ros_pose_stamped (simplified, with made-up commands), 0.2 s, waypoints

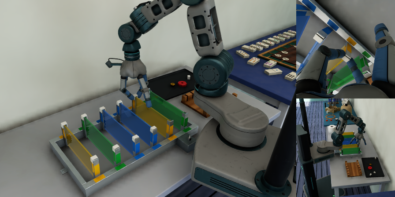R 498 -56 107, -10 5 -99, -42 -91 0, 11, tips 0 -15 156, 98 0 156, 0 15 156, -98 0 156. Base. Camera 0 741 692, 40 -74 -54, -87 -49 2
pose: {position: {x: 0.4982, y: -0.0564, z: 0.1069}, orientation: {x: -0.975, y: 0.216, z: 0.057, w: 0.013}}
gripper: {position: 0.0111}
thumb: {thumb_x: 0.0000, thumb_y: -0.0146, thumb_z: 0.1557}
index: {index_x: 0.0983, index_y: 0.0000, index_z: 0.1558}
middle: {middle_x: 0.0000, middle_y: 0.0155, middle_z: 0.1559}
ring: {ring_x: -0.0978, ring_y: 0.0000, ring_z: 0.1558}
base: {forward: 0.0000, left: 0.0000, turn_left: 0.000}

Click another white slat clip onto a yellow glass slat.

pose: {position: {x: 0.4976, y: -0.0554, z: 0.1068}, orientation: {x: -0.975, y: 0.216, z: 0.057, w: 0.013}}
gripper: {position: 0.0077}
thumb: {thumb_x: 0.0000, thumb_y: -0.0151, thumb_z: 0.1557}
index: {index_x: 0.0980, index_y: 0.0000, index_z: 0.1559}
middle: {middle_x: 0.0000, middle_y: 0.0166, middle_z: 0.1565}
ring: {ring_x: -0.0977, ring_y: 0.0000, ring_z: 0.1559}
base: {forward: 0.0000, left: 0.0000, turn_left: 0.001}
